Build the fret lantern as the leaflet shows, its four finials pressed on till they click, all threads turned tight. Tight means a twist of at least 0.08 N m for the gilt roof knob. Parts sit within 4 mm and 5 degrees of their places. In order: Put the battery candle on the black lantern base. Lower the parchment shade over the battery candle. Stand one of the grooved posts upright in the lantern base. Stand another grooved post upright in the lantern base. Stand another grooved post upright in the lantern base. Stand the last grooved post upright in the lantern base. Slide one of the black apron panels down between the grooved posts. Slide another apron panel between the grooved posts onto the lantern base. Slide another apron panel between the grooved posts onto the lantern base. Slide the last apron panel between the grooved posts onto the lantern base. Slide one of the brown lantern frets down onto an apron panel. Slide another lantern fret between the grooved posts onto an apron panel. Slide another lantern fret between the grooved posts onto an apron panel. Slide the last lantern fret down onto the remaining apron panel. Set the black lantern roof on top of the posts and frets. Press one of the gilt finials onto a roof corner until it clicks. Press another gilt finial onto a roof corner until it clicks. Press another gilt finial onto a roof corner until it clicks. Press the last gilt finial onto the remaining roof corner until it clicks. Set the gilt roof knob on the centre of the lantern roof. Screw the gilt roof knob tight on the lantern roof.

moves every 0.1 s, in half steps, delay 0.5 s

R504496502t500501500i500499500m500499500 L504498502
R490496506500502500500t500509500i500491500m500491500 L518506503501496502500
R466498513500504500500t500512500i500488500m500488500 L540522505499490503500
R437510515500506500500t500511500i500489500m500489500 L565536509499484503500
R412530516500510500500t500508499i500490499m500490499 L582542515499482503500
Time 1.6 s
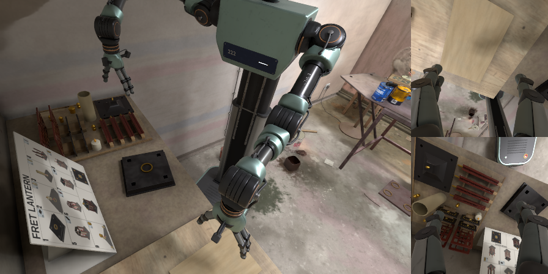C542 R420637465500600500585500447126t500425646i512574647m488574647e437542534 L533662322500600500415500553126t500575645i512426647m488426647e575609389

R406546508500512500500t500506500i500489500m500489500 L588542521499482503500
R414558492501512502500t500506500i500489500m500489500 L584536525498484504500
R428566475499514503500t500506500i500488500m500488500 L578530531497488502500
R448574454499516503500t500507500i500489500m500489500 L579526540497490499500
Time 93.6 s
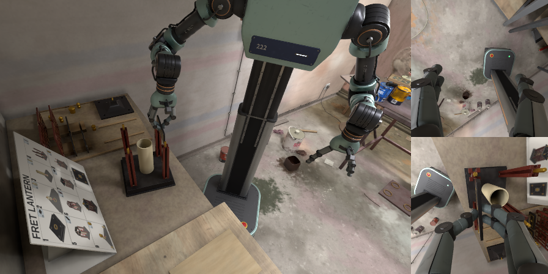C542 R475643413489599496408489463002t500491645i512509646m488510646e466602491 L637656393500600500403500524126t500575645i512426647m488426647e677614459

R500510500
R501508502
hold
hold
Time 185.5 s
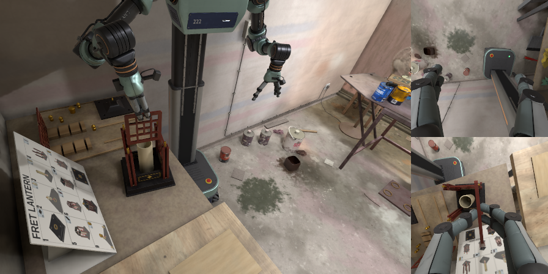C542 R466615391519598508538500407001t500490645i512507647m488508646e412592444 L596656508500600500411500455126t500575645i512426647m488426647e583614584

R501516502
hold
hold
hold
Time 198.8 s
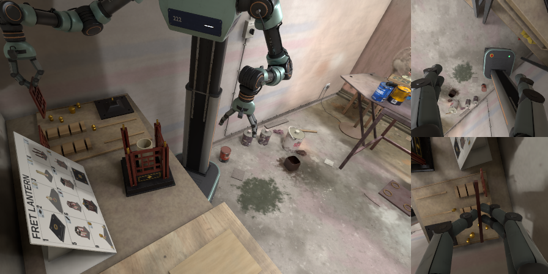C542 R351628437509597478407500463001t500490645i512508647m488509646e380593519 L553656436500600500406500533126t500575645i512426647m488426647e599614498

B501508504
B503520512
B505535520
B507548527
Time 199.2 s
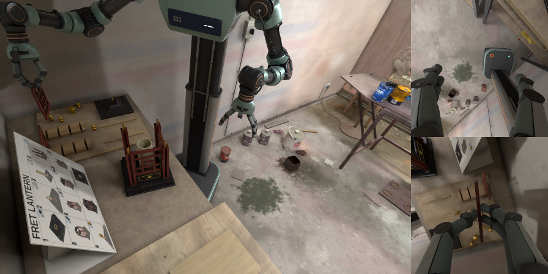C542 R354628436509597477406501466001t500490645i512508647m488509646e381594519 L552656436500600500406500533126t500575645i512426647m488426647e599614498

B507555531
B507559533
B508561534
B507556532
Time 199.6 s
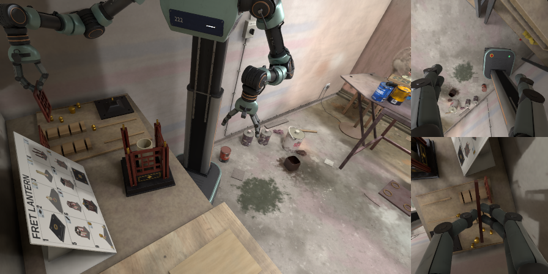C542 R359629432511597477407502463001t500490645i512508647m488509646e384594515 L558655436501600500405501531126t500575645i512426647m488426647e602614498

B506548528
B505537522
B504524514
B501510506
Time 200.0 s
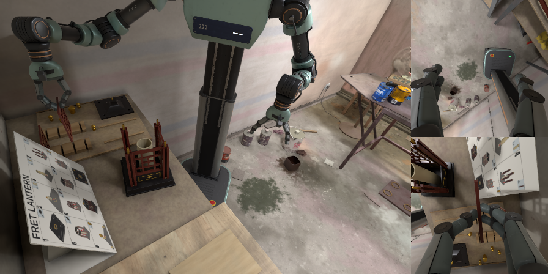C542 R393628406512597479411501455001t500490645i512508647m488509646e406595494 L590656429500600500402500522126t500575645i512426647m488426647e626614497

hold
hold
hold
hold
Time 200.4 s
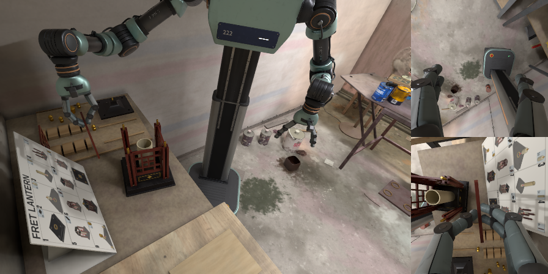C542 R420628390513597480415501448001t500490645i512508647m488509646e428594477 L615656427500600500401500514126t500575645i512426647m488426647e646614498

hold
hold
hold
hold
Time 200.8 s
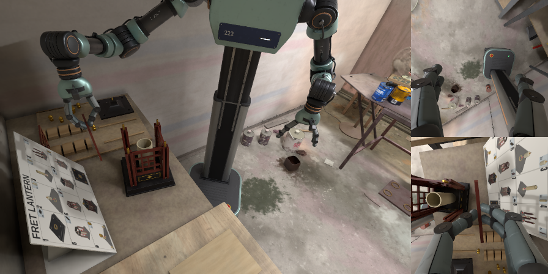C542 R419629389514597480415501448001t500490645i512508647m488509646e430594475 L614656428500600500401500514126t500575645i512426647m488426647e648615498

hold
R516484512500504500500
R539468519501506502500t500512495i500489495m500490496
R562450531502510503500
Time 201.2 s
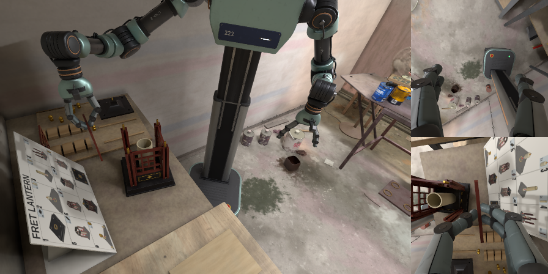C542 R421628389514597480415501448001t500490645i512508647m488509646e431594475 L616656427500600500401500514126t500575645i512426647m488426647e648614498

R577440537502514503500
R581442541503516501500
R573456539503514501500
R556480530503510501500
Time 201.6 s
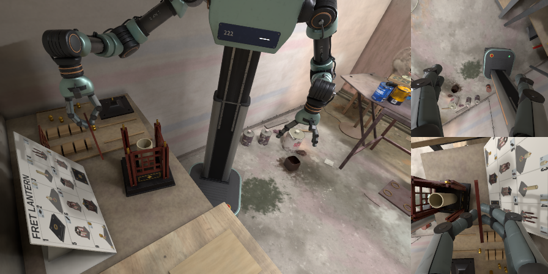C542 R422626390513597480414501449001t500490645i512508647m488509646e430594476 L615656428500600500401500514126t500575645i512426647m488426647e648614498

R536500518502506499500
R519504510502504499500
hold
hold
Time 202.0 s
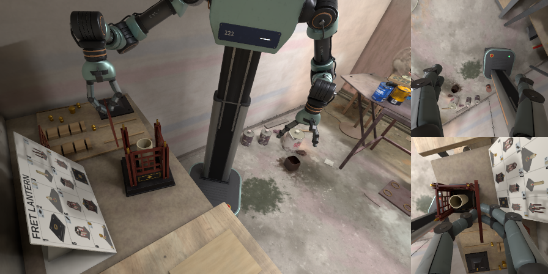C542 R438615398509598480409500458001t500490645i512508647m488509646e428592481 L615656428500600500401500514126t500575645i512426647m488426647e648614498

hold
hold
R505504501499504505500
R507512500496508509500
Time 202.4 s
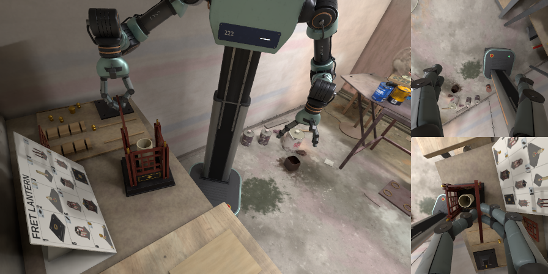C542 R444615401508598481407500462001t500490645i512508647m488509646e429594482 L615656427500600500401500514126t500575645i512426647m488426647e648615498

R507524500
R503530501499502503500
R502520503
R501506502
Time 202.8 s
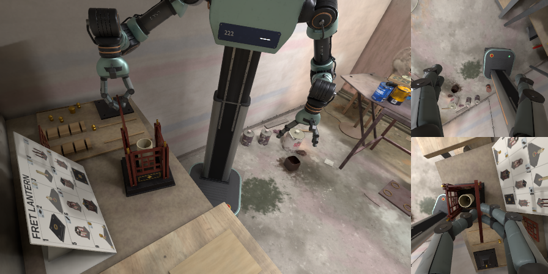C542 R444615401507598481407500463001t500490645i512508647m488509646e429594482 L615656428500600500401500514126t500575645i512426647m488426647e648614498

hold
hold
hold
R502500503
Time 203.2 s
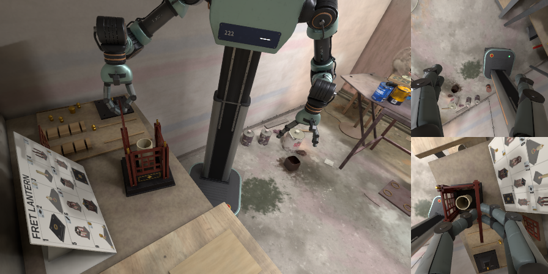C542 R445620401503598479406496466001t500490645i512508647m488509646e432599483 L615656428500600500401500514126t500575645i512426647m488426647e648614498

R500504504
R499506503
R499508503
R501508502
R501508502
R501506502
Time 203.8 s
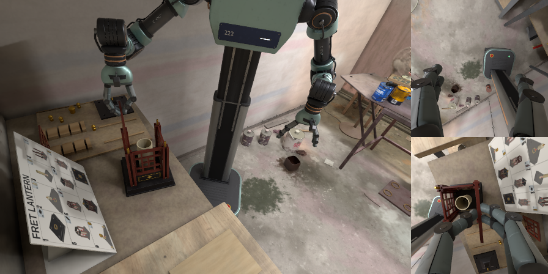C542 R445621400503598479406495466001t500490645i512508647m488509646e433599483 L615656428500600500401500514126t500575645i512426647m488426647e648614498

R502506503
R502508503
R502508503
R501506502
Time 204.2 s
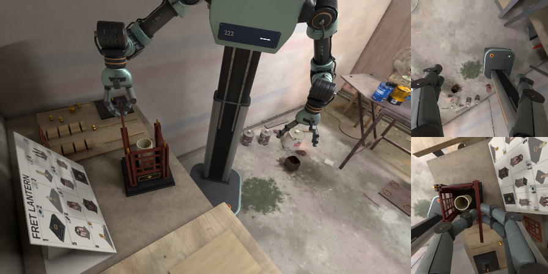C542 R445623401503598479406495466001t500490645i512508647m488509646e433600484 L615656428500600500401500514126t500575645i512426647m488426647e648614498

hold
hold
hold
R502516503
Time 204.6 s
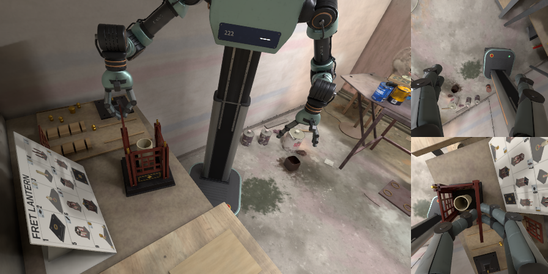C542 R445625401503598479406495466001t500490645i512508647m488509646e433600484 L615656428500600500401500514126t500575645i512426647m488426647e648614498

R502534503
R501544502
R501544502
R501546502
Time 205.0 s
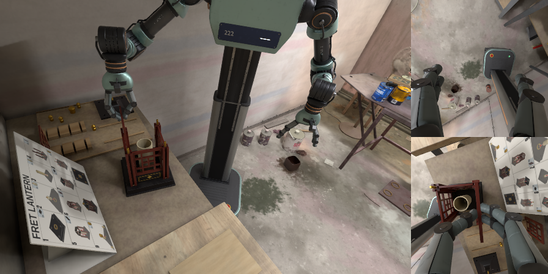C542 R445626400503598479406495466001t500490645i512508647m488509646e434601485 L615656428500600500401500514126t500575645i512426647m488426647e648614498

R499546503
R501548502
R501546502
R501544502
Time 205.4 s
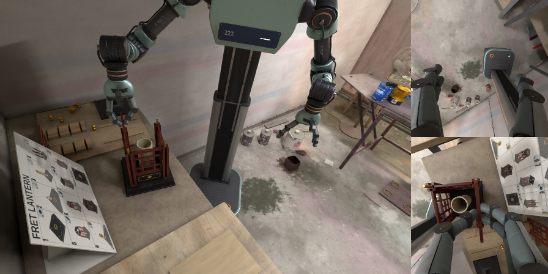C542 R445633400503598479406496466001t500490645i512508647m488509646e436604486 L615656428500600500401500514126t500575645i512426647m488426647e648614498

R501542502
R500534504
R501526502
R501520502
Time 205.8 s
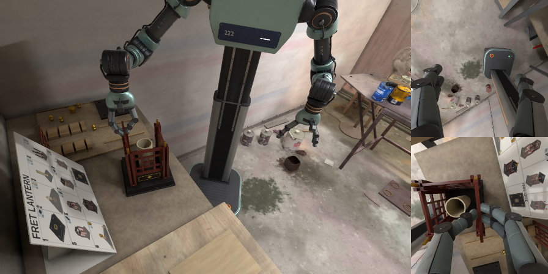C542 R445644400503598479406496466001t500490645i512508647m488509646e440608489 L615656428500600500401500514126t500575645i512426647m488426647e648614498

R501514502
R501508502
hold
hold
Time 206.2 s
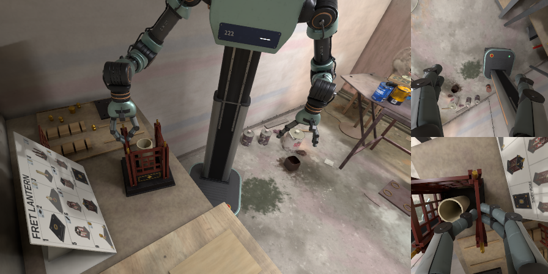C542 R445652401503598479406496466001t500490645i512508647m488509646e444611490 L615656428500600500401500514126t500575645i512426647m488426647e648614498

Rt500509497i500492497m500492497
R499502503t500503499i500497499m500497499
R499500503t500499500i500501500m500501500
Rt500498500i500502500m500502500
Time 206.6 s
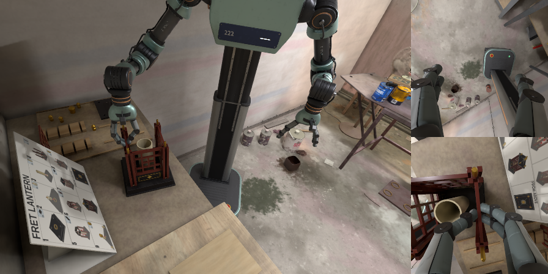C542 R445655400503598479406495466001t500490645i512508647m488509646e446612491 L615656428500600500401500514126t500575645i512426647m488426647e648614498

R501498502t500497500i500503500m500504500
R501492502t500496500i500504500m500504500
R501474502t500495500i500506500m500505500
R498458501t500497500m500503500
R483456498501498502500t500495500i500507500m500506500
R461466492504492502500
R431494484506488506500
R405520476507484508500
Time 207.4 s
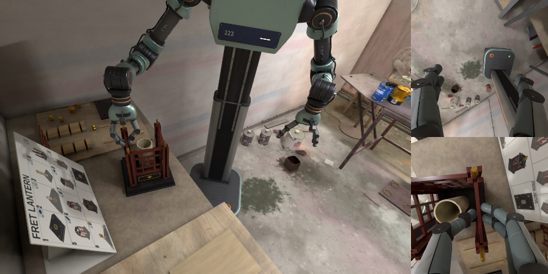C542 R445655400503598479406495466008t500486646i512511647m488512647e446612491 L615656428500600500401500514126t500575645i512426647m488426647e648615498

R398536476509482508500
R409538479509484508500
R431532484507488508500
R454522492503492505500
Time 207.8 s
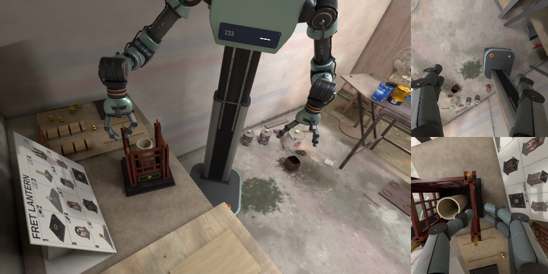C542 R441647400502598480407495463020t500481646i512518647m488518647e441608488 L615656428500600500401500514126t500575645i512426647m488426647e648614498

R480510498500496504500
hold
R501498502
hold
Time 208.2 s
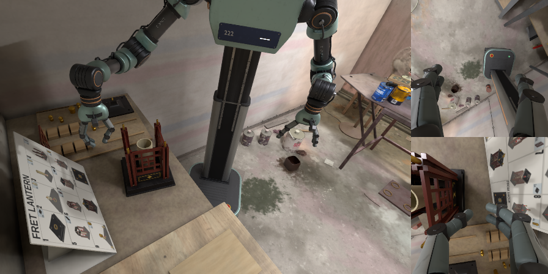C542 R420654394499599487412493452022t500480646i512519647m488519647e440605479 L615656427500600500401500514126t500575645i512426647m488426647e648614498

B501499499
B507494489
B519484472
B530474456
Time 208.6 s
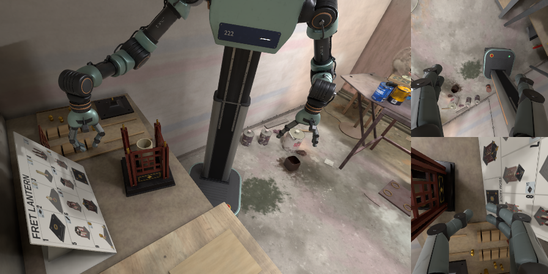C542 R414657393497599488415491449022t500480646i512519647m488519647e440605475 L615656428500600500401500514126t500575645i512426647m488426647e648614498

B537467447
B536467447
B530473456
B517485474
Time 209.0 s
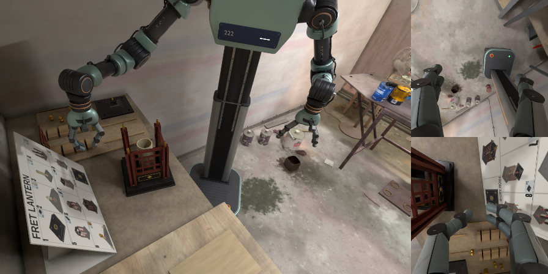C542 R412657394496599488414491450022t500480646i512519647m488519647e439605475 L614656426500600500401500515126t500575645i512426647m488426647e647614496

hold
hold
hold
hold
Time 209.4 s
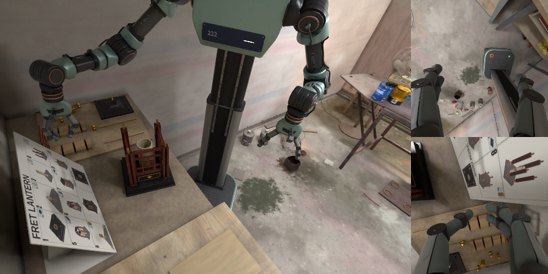C542 R382657403495599489408491463022t500480646i512519647m488519647e421605480 L587656406500600500404500529126t500575645i512426647m488426647e630615471

hold
hold
hold
hold
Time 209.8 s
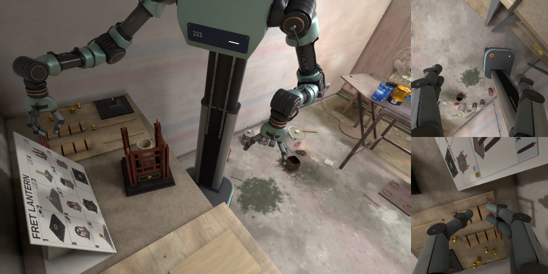C542 R373657408495599489406491467022t500480646i512519647m488519647e416605484 L577656402501600500406501533126t500575645i512426647m488426647e626613464

hold
hold
R477498513504492500500
R445504525508484498500
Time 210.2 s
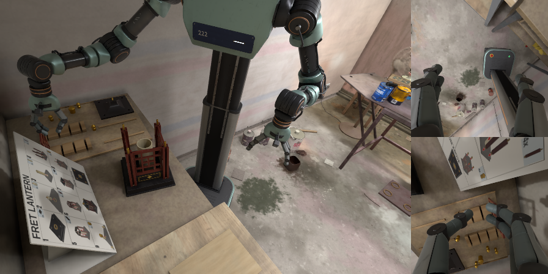C542 R374657407495599489406491467022t500480646i512519647m488519647e417605483 L578656401500600500406500533126t500575645i512426647m488426647e625615464

R421512539511478496500
R413518546513474495500
R434524538511480496500
R465524523506488499500
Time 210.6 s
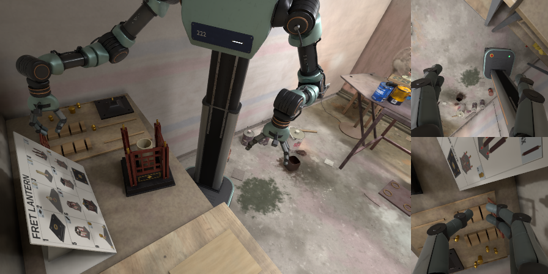C542 R374657408494599489406491467022t500480646i512519647m488519647e416605483 L578656402500600500406500533126t500575645i512426647m488426647e625614464

R488516511504494502500
R499504505
hold
R501498502500500500500
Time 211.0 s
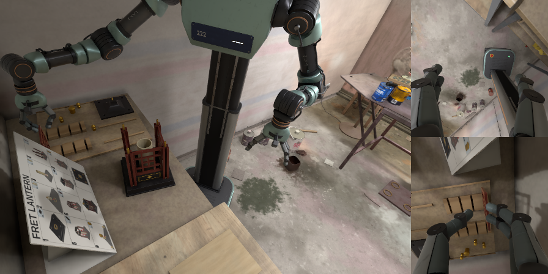C542 R359660415499600497412497452022t500480646i512519647m488519647e411599478 L578656401500600500406500533126t500575645i512426647m488426647e625614464

hold
hold
R500508500
R497520499t500505500i500495500m500496500
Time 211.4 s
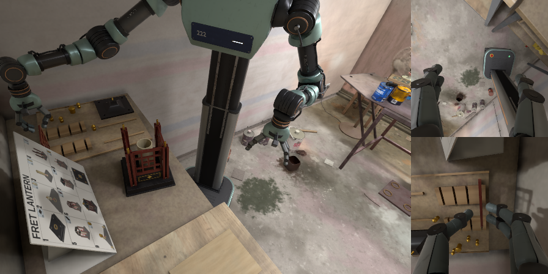C542 R354664418499600500415499447022t500480646i512519647m488519647e411596474 L578656401500600500406500533126t500575645i512426647m488426647e625614464

R499526498t500506500i500494500m500495500
R500526500t500506500i500494500m500495500
R501524502t500506500i500494500m500495500
R501520502t500506500i500494500m500495500
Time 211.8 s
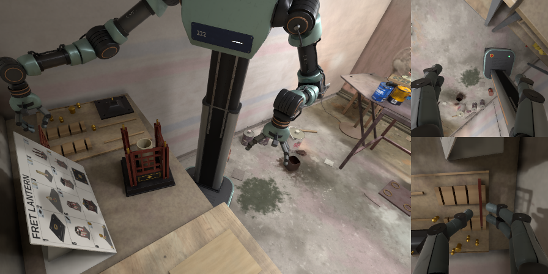C542 R354664418499600500415500447022t500480646i512519647m488519647e411596473 L578656401500600500406500533126t500575645i512426647m488426647e625614464

R501512502t500506500i500494500m500495500
Rt500506500i500494500m500495500
Rt500500499i500499499m500495500
Rt500504498i500495498m500498499
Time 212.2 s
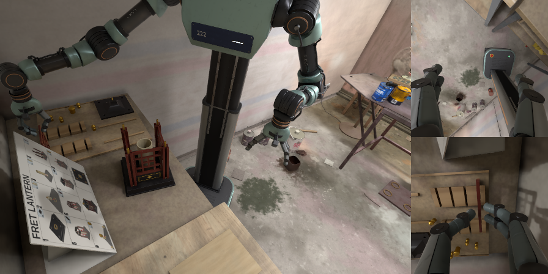C542 R353669417500600500415500447013t500485646i512515647m488515647e412596470 L578656401500600500406500533126t500575645i512426647m488426647e625614464

Rt500509495i500492496m500494497
Rt500515493i500489495m500492496
R503496501t500515493i500489495m500491496
R504478502
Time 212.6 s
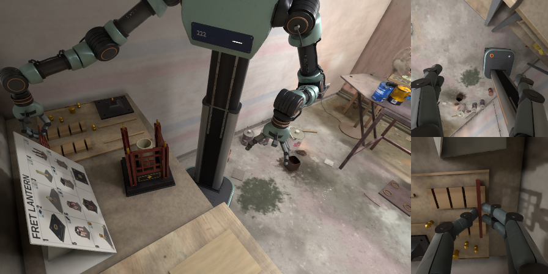C542 R353672417499600500415500447003t500490646i512510648m488511647e412596468 L578656401500600500406500533126t500575645i512426647m488426647e625614464

R504458502t500513494
R503442505499494498500
R503432505499484498500m500491496
R503412510498468501500
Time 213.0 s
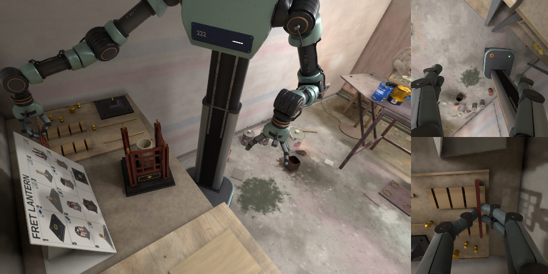C542 R353673417499600500415500447001t500491645i512509647m488509647e412596468 L578656401500600500406500533126t500575645i512426647m488426647e625614464

R503394512498450501500
R505384516498436501500
R505382516497430499500
R506382518498428501500
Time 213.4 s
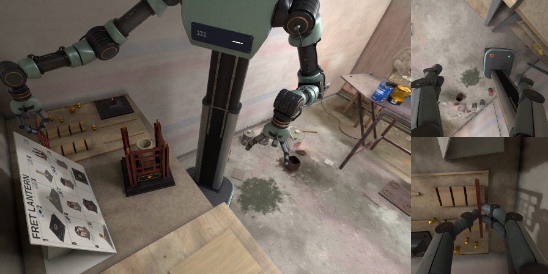C542 R353665417500600500416500446001t500491645i512509647m488509647e411596472 L578656401500600500406500533126t500575645i512426647m488426647e625614464

R506384518498430501500
R505396516498434501500
R505414513497444499500
R505436509497458499500
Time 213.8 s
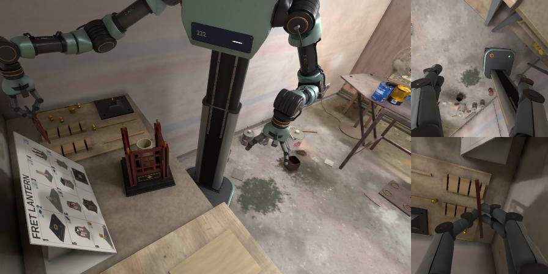C542 R353645419499600498439498421001t500491645i512509647m488509647e406592481 L578656401500600500406500533126t500575645i512426647m488426647e625614464

R504454507500472500500
R503476505500486500500
hold
hold
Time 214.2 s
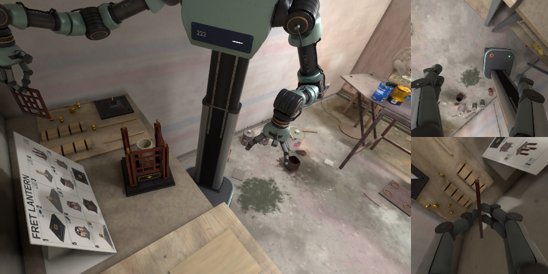C542 R354621423499600496486496401001t500491645i512509647m488509647e400583487 L578656401500600500406500533126t500575645i512426647m488426647e625614464

R502498503500500500500
B500505499
B499513498
L504500500 B497524496
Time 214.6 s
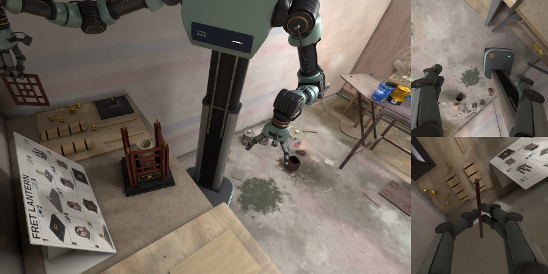C542 R354611424500600495509495400001t500491645i512509647m488509647e398579488 L578656401500600500406500533126t500575645i512426647m488426647e625614464

B496534494
B495544493
R513490499 B494551492
R509494499 B493557490
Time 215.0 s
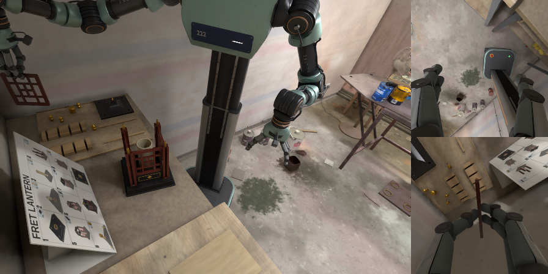C542 R354611424501600495509495401001t500491645i512509647m488509647e398579488 L578656401501600500406501533126t500575645i512426647m488426647e625614463

B493563489
B492565489
B492568489
B492569488
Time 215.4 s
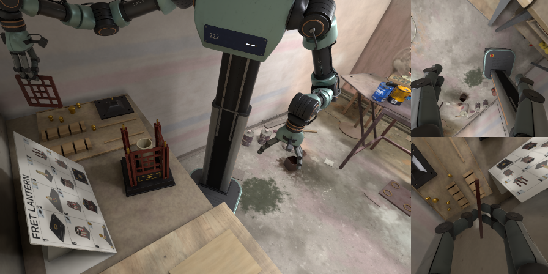C542 R369611424500600495507495400001t500491645i512509647m488509647e411579487 L592656397501600500406501535126t500575645i512426647m488426647e639614458

B493569488
B493565489
B493563490
Rm500490495 B493558490
